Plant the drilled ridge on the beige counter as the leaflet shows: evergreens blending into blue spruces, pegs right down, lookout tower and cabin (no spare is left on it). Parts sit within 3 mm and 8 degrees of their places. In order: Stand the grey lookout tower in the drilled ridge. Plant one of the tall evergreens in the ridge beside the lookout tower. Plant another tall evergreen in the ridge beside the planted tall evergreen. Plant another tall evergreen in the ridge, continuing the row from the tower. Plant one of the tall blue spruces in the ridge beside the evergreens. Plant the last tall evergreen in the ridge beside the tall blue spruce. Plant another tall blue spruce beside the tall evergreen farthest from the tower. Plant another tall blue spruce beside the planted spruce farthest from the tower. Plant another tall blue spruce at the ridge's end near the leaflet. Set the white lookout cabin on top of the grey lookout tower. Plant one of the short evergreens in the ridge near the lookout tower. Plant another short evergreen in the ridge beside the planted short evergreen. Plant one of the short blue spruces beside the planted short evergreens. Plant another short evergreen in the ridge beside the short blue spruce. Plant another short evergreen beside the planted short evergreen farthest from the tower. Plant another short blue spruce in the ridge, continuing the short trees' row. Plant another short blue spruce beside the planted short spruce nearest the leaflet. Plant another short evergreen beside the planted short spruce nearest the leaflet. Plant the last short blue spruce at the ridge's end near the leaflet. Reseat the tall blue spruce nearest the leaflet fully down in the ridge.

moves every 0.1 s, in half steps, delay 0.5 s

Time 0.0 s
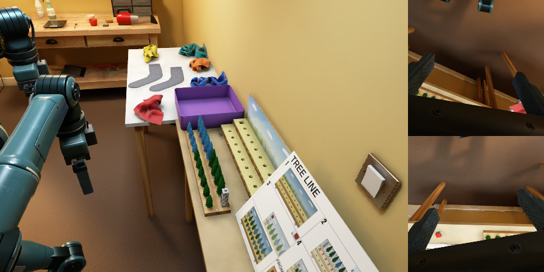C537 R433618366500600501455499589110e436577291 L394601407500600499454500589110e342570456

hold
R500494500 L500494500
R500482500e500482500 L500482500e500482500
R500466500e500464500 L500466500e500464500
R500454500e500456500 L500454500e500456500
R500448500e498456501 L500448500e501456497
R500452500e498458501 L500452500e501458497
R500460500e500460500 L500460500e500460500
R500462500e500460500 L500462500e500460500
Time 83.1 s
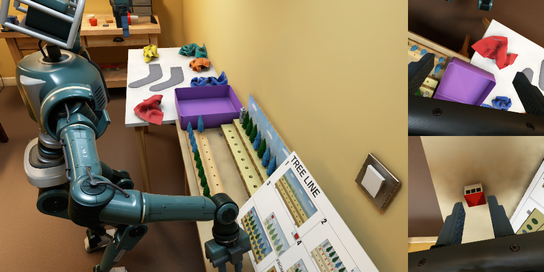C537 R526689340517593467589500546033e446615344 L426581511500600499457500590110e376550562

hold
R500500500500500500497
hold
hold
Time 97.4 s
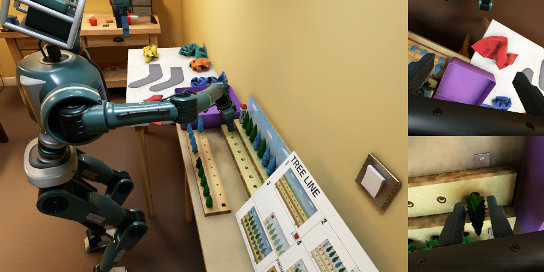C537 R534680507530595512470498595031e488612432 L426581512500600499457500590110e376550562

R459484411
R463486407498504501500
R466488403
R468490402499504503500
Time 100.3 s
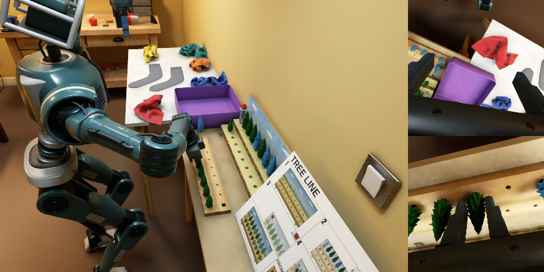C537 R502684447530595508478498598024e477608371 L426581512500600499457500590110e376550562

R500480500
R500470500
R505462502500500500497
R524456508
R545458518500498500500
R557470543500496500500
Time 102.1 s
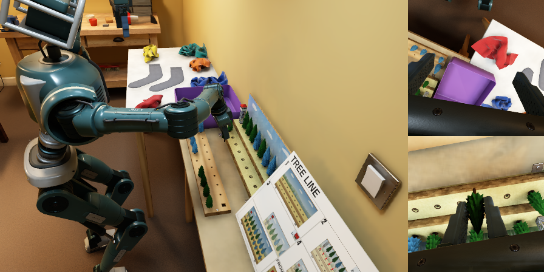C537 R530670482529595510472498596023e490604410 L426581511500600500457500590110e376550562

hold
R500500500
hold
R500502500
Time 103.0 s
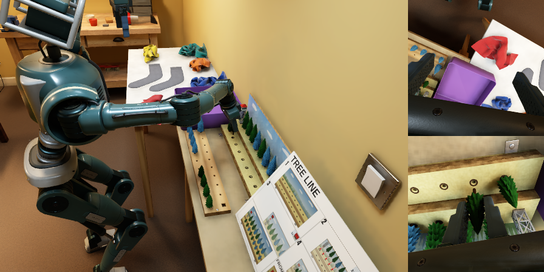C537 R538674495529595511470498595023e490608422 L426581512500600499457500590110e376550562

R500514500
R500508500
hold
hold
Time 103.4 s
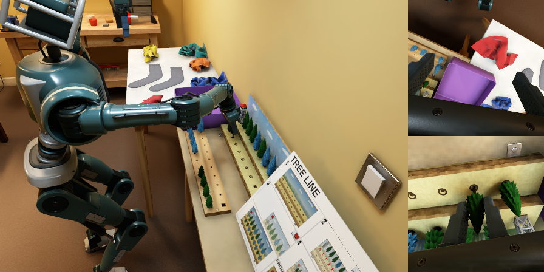C537 R538679495529595511470498595023e490611423 L426581512500600499457500590110e376550562

hold
hold
R502502499
hold
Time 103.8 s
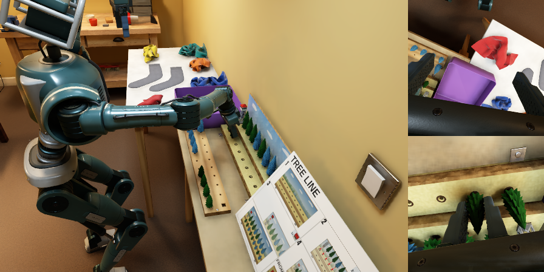C537 R538682495529595511470498595023e490612423 L426581512500600499457500590110e376550562

hold
R500504500500500500508
hold
hold
R500498500
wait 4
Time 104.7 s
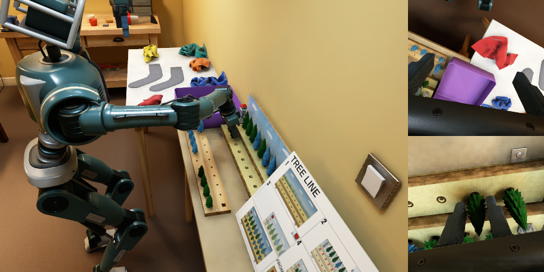C537 R538682495529595511470498595031e490612423 L426581512500600499457500590110e376550562

R489486496
R476470492
R453458485500502500500
R430454479500504500500e499458453
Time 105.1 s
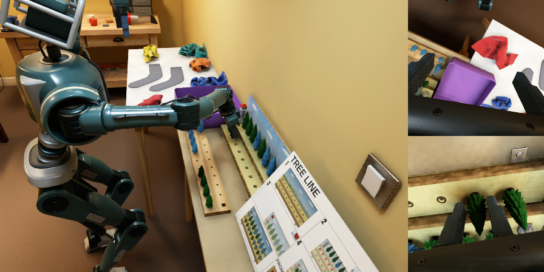C537 R538682495529595511470498595031e490612423 L426581512500600499457500590110e376550562

R413464472e498458454
R405478469500504500500
R400488469
R400494469499504503500
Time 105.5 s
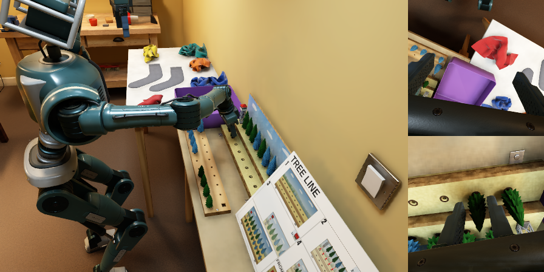C537 R534678494529595511470498595031e490608418 L426581512500600499457500590110e376550562

R407502470499504503500
R421508474
R447516483500502500500
R474520493
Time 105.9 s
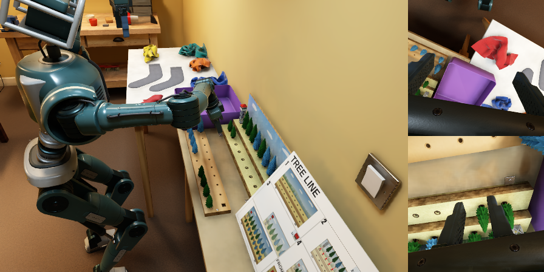C537 R515670488530595511472498596031e489600408 L426581512500600499457500590110e376550562

R490514498
R497504499
hold
R500500500
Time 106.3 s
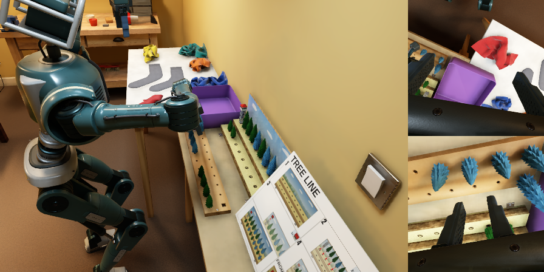C537 R496671482530595510474498597031e489600404 L426581511500600499457500590110e376550562

R500502500
R500518500
R500534500
R501542502498500501500
R500542500498500501497
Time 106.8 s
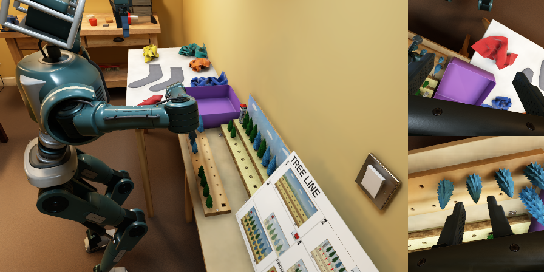C537 R494673481530595510475498597031e489601404 L426581512500600499457500590110e376550562

R500534500
R500522500
R500510500500500500497
Re500494500
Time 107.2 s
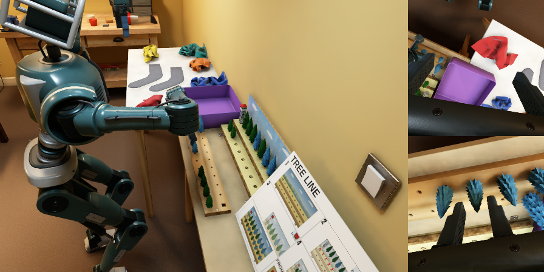C537 R494679482529595509475498597031e490604405 L426581511500600499457500590110e376550562

R500500500500500500497
hold
R500500500500500500497
hold
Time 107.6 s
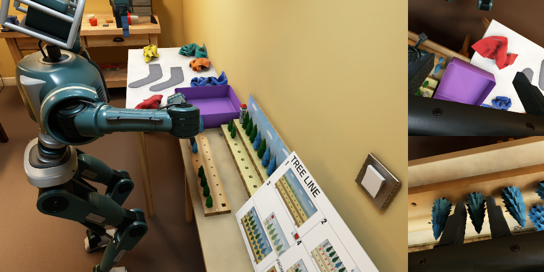C537 R494685481529595509475499597025e490607407 L426581512500600499457500590110e376550562

hold
R500490500
R500480500
R500472500
R504468500
R525462506
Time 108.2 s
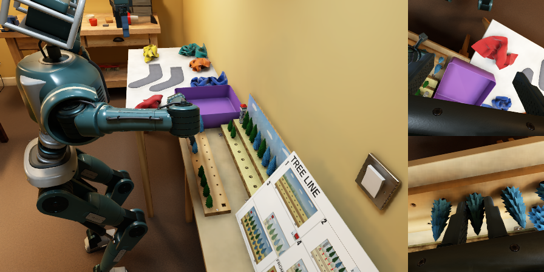C537 R494685482529595509475498597023e490606407 L426581512500600499457500590110e376550562

R548462512500498500500
R571468517
R588476515500498500500
R593484508
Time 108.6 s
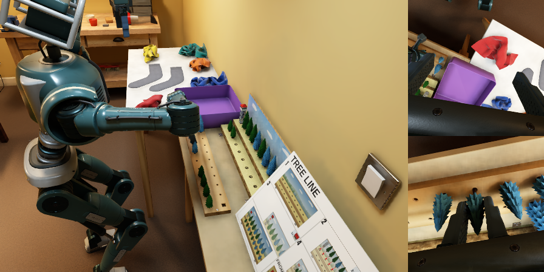C537 R494680482529595509475499597023e489603406 L426581512500600499457500590110e376550562

R594492501500498500500
R595496498
R593498494502498499500
R584504494
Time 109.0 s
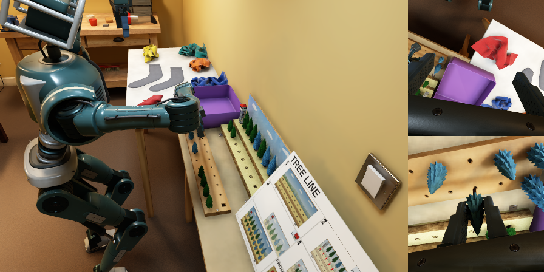C537 R506672484529595510474498596023e489601406 L426581512500600499457500590110e376550562

R571512494500498500500e502510521
R543516497
R519518497
R504512500
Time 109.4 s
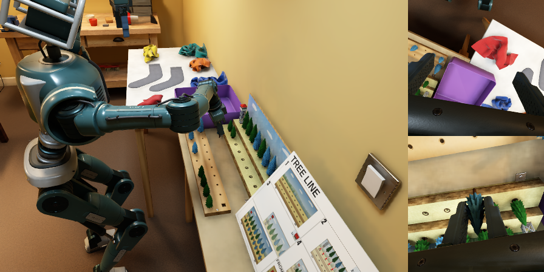C537 R527671484529595510473498596023e490604408 L426581512500600499457500590110e376550562

R500504500501500497500
hold
hold
hold
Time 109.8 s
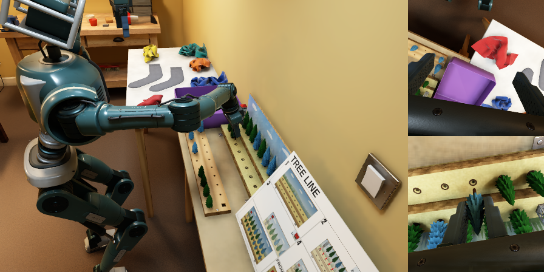C537 R540673483528595511471498596023e490606412 L426581512500600499457500590110e376550562

hold
R501498502
hold
R500498500
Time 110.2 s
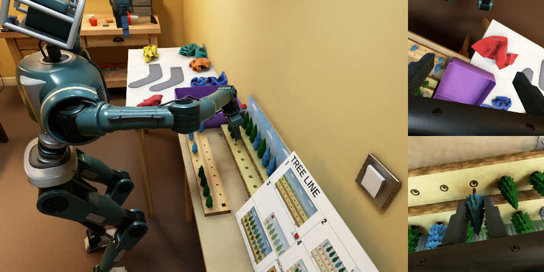C537 R540675483529595511471498596023e490606412 L426581512500600499457500590110e376550562

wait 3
R500514500
R500526500499500498500
R500530500
R500526500
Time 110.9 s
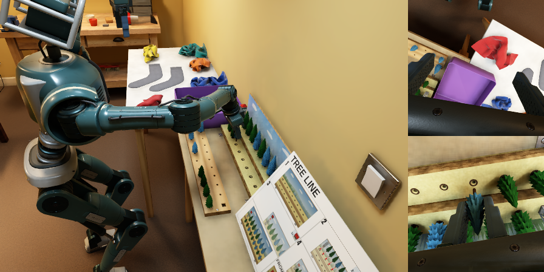C537 R540674483529595511471498596023e490606412 L426581512500600499457500590110e376550562

R500520500
R500514500
R500508500
hold
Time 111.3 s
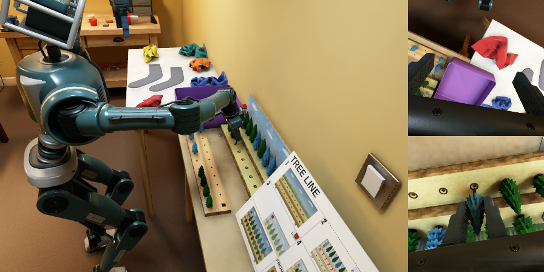C537 R540678483530595511471498596023e490608412 L426581512500600499457500590110e376550562

hold
R500502500500500500509
hold
hold
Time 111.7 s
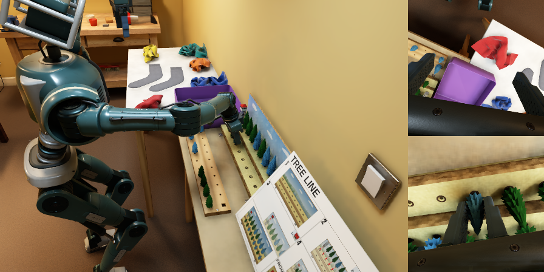C537 R541682483530595511471498596023e490610413 L426581512500600499457500590110e376550562

hold
hold
hold
R489486496
R476470492
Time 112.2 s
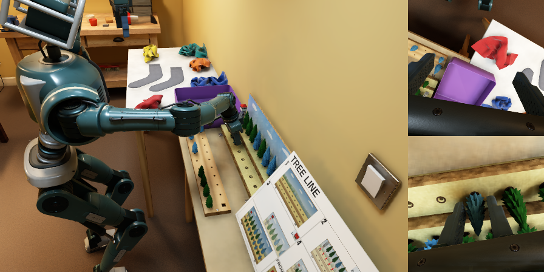C537 R541682483530595511471498596032e490610413 L426581512500600499457500590110e376550562

R455458486500502500500
R438454477
R431460456500504500500
R435470436
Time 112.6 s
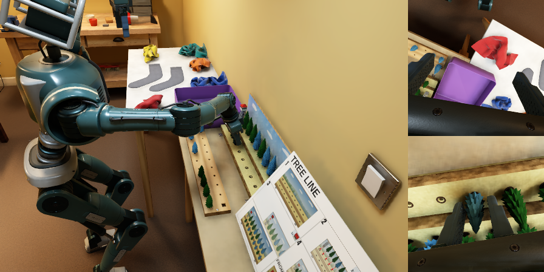C537 R540682483530595511471498596032e490609412 L426581512500600499457500590110e376550562

R443478421499504503500
R448482412499504503500
R451484410499504503500e464492408
R455486408499504503500e457496408
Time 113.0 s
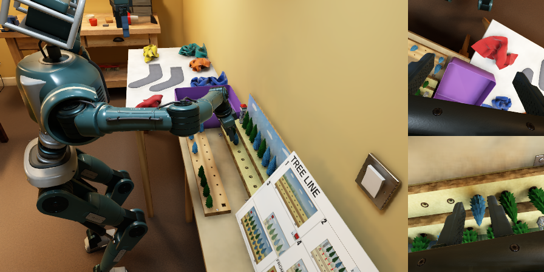C537 R529672479531595510472498596032e489603401 L426581512500600499457500590110e376550562

R457492408499504503500
R458500409498504501500
R462516423498504501500
R470530439
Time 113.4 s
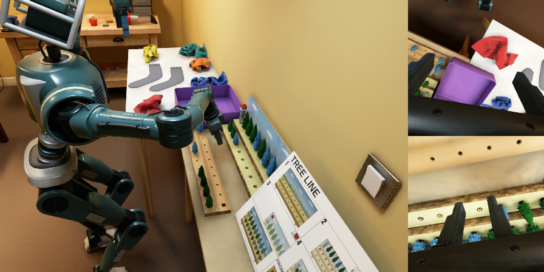C537 R517667462531595509475498597032e482600382 L426581512500600499457500590110e376550562

R482532464501502502500
R493526486
R498516496
hold
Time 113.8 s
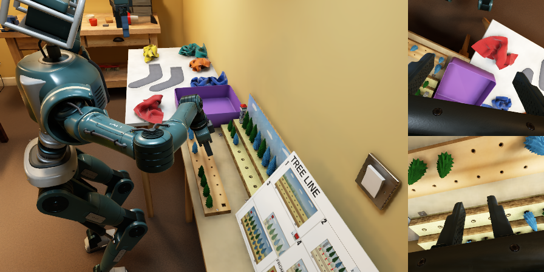C537 R508666442531595508478499598032e471604363 L426581511500600499457500590110e376550562

hold
hold
R502516499
R500534500
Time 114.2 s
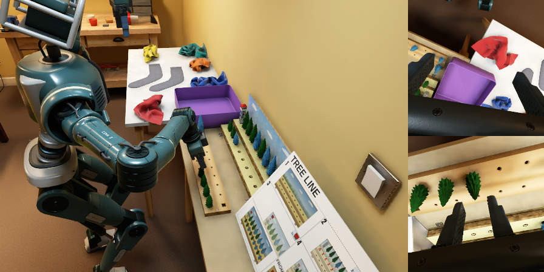C537 R504672435530595508479498598032e468607359 L426581512500600499457500590110e376550562

R500544500
R500542500499500498497
R500532500
R500522500500500500497
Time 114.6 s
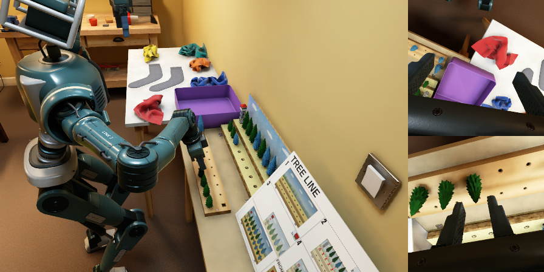C537 R505674435530595508479498598032e468607359 L426581512500600499457500590110e376550562

R500512500
R500504500500500500497
hold
R500500500500500500497
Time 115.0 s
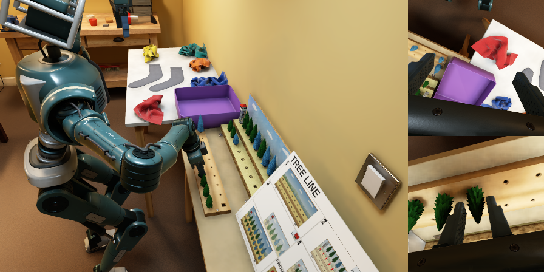C537 R504683435531595508479499598029e469609361 L426581512500600499457500590110e376550562

hold
R500500500500500500497
hold
hold
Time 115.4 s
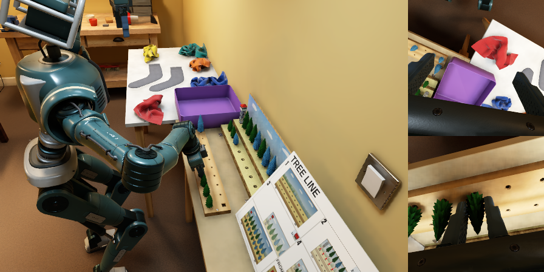C537 R504684435530595508480499598023e470610361 L426581512500600499457500590110e376550562

R500490500
R500480500
R500468500e496484495
R507462501e496482497
R533460508
R562462518500498500500
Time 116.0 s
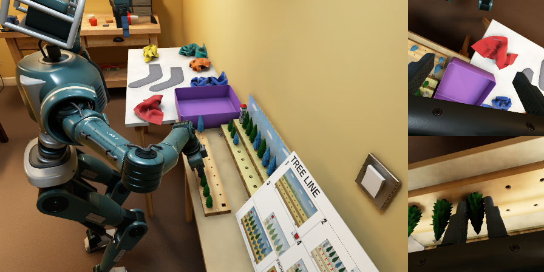C537 R504684435530595508480499598023e470610361 L426581512500600499457500590110e376550562

R579470535500496500500
R583480551
R578488569500496500500
R572492578
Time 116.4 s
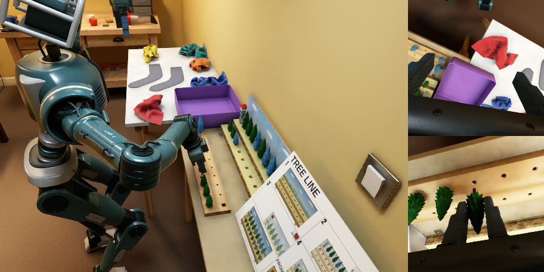C537 R507676436530595508480499598023e470607361 L426581512500600499457500590110e376550562

R567496583500496500500e543488592
R564498585
R558504581501496497500
R550510569
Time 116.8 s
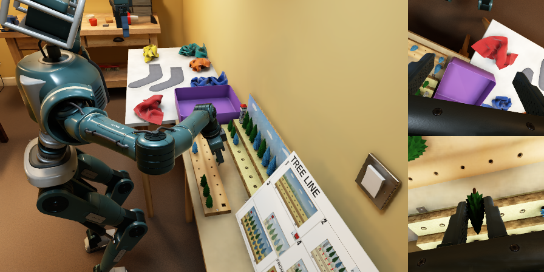C537 R525671447530595509477498597023e479603374 L426581511500600500457500590110e376550562

R533516544
R515520522
R504514505
hold
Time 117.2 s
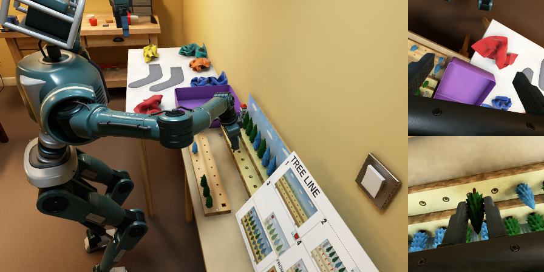C537 R539671465529595510474498597023e487603395 L426581512500600500457500590110e376550562

hold
R500500500
R500502500
R500512500
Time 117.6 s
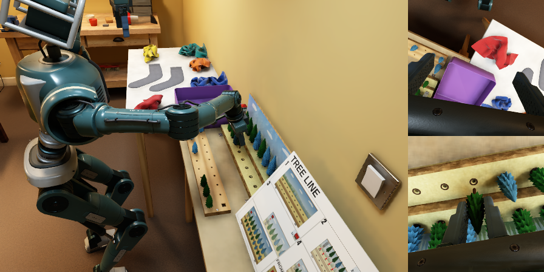C537 R543674471529595510474498597023e489605403 L426581511500600500457500590110e376550562

R500522500
R500524500
R500524500
R500520500
R500514500
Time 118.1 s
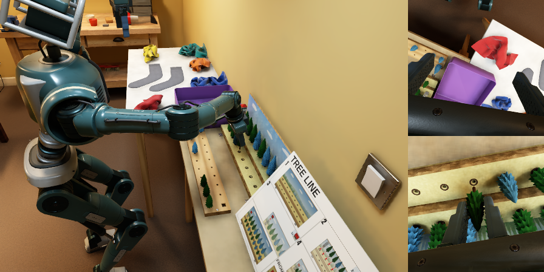C537 R543674471530595510474498597023e489606402 L426581512500600499457500590110e376550562

R500508500
hold
hold
R500504500500500500509
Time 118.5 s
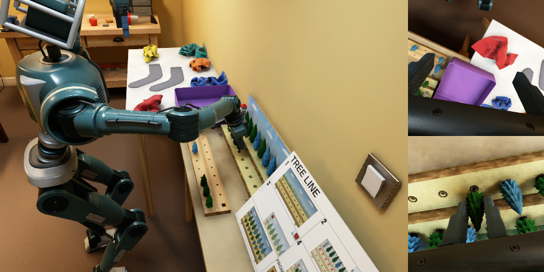C537 R543680471530595510474498597023e490608403 L426581512500600499457500590110e376550562

hold
hold
hold
hold
hold
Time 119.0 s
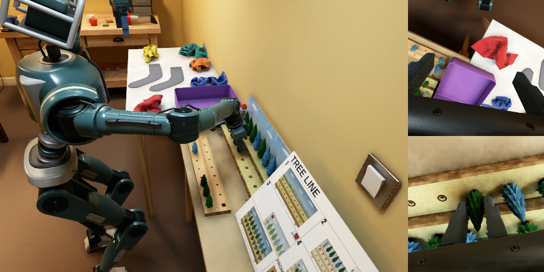C537 R543681471530595510474498597023e490608403 L426581511500600499457500590110e376550562

hold
hold
R489486496
R477470494
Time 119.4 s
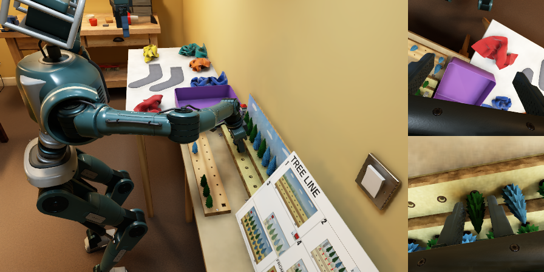C537 R543681471530595510474498597032e490608403 L426581512500600499457500590110e376550562

R455458486
R438454477500502500500
R431460456
R433472437498504501500e474480424
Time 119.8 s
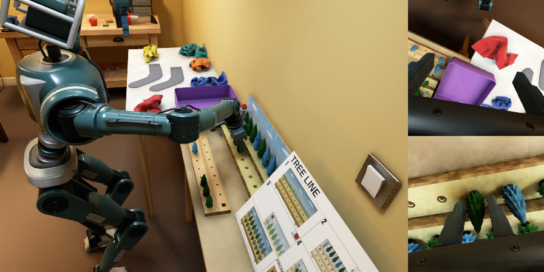C537 R543681471530595510474498597032e489608402 L426581512500600499457500590110e376550562

R442480422499504503500e466486417
R447484415499504503500e459496411
R451488410e451506410
R452490408498504501500e444510414
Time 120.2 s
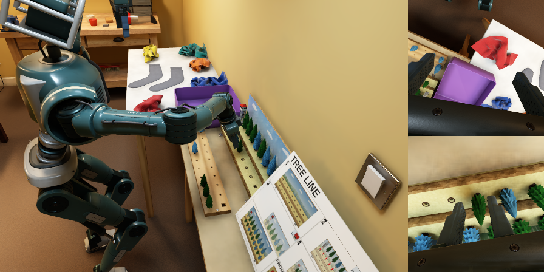C537 R532672467531595510475498597032e486602391 L426581512500600499457500590110e376550562

R454494407
R456500410499504503500
R462516423
R470530439498502501500
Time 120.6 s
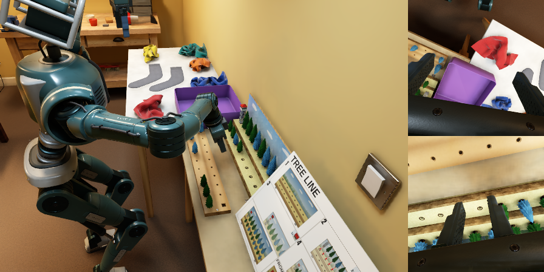C537 R520667450530595509477498597032e477601372 L426581512500600499457500590110e376550562

R482534464
R493528486
R498516496
hold
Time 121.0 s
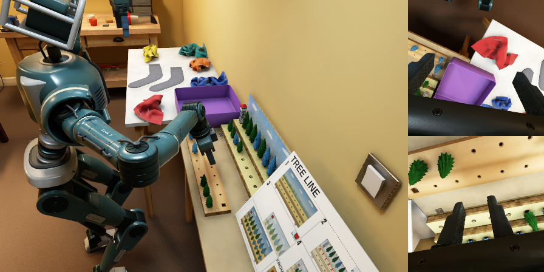C537 R510666430531595508480498598032e463607355 L426581511500600499457500590110e376551562

hold
R501518502
R501534502
R500544500
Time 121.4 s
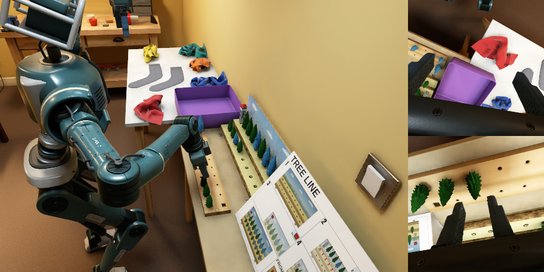C537 R507672423530595507480499598032e459610352 L426581512500600499457500590110e376551562

R500542500502502499497
R500534500
R500522500500500500497
R500512500
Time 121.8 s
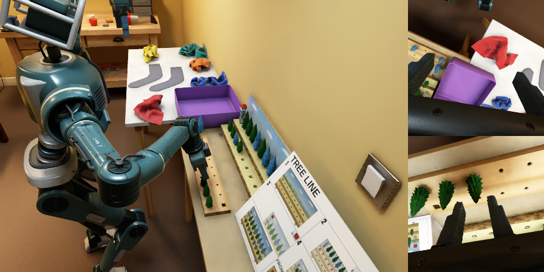C537 R507675424530595507480499598032e460610352 L426581512500600499457500590110e376551562

R500504500500500500497
hold
R500500500500500500497
hold
